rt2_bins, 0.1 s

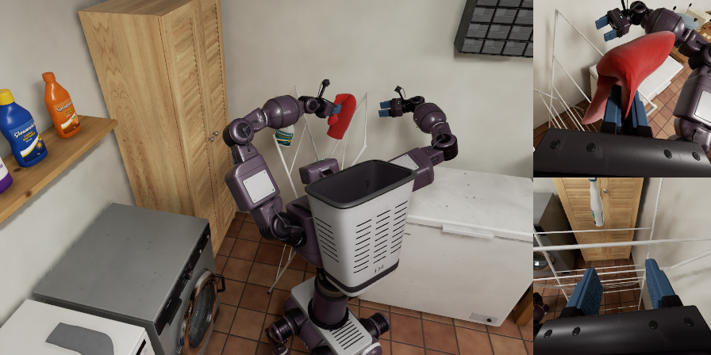R 491 -646 456, 76 55 -33, 63 -74 23, 57. L 422 -258 593, -3 -95 -33, -100 2 4, 8. Camera -647 747 1299, 68 -41 -61, -52 -86 -1

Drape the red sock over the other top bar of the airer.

0 128 128 128 128 128 128 101 122 105 133 125 127 125 243
